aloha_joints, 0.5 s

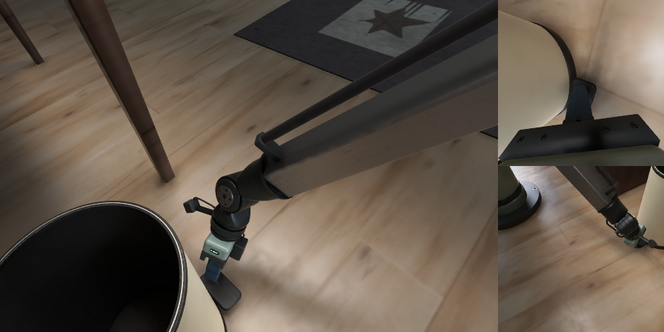R joints -30 48 313 321 42 -39 155, 771 531 44, 0 49 -87, 41 -79 -45, 0. Camera 511 609 681, 49 -41 -77, -71 -70 -8
[-0.531, 0.830, 0.313, 0.321, 0.730, -0.689, 2.709, 0.00]

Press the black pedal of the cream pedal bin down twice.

[-0.512, 0.867, 0.287, 0.295, 0.700, -0.725, 2.729, 0.43]
